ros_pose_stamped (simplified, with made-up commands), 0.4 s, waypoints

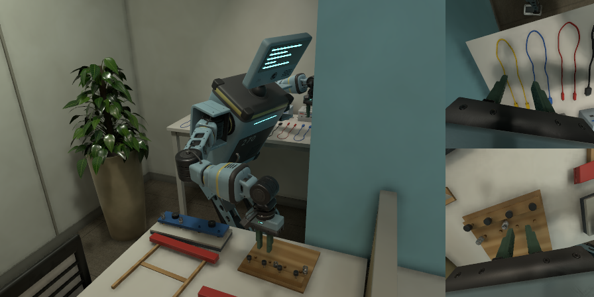R 564 -497 832, 0 1 -100, -98 -18 0, 24. L 114 521 931, -1 1 -100, -99 13 1, 50. Base. Camera 1120 -1198 1547, -67 64 -38, 71 71 -5
right_pose: {position: {x: 0.5635, y: -0.4968, z: 0.8319}, orientation: {x: -0.769, y: 0.640, z: 0.004, w: 0.001}}
right_gripper: {position: 0.0237}
left_pose: {position: {x: 0.1142, y: 0.5213, z: 0.9309}, orientation: {x: 0.658, y: -0.753, z: -0.005, w: 0.000}}
left_gripper: {position: 0.0503}
base: {forward: 0.0000, left: 0.0000, turn_left: 0.000}

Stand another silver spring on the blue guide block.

right_pose: {position: {x: 0.6025, y: -0.4896, z: 0.8248}, orientation: {x: -0.776, y: 0.630, z: -0.001, w: 0.004}}
left_pose: {position: {x: 0.1142, y: 0.5215, z: 0.9309}, orientation: {x: 0.658, y: -0.753, z: -0.005, w: 0.001}}
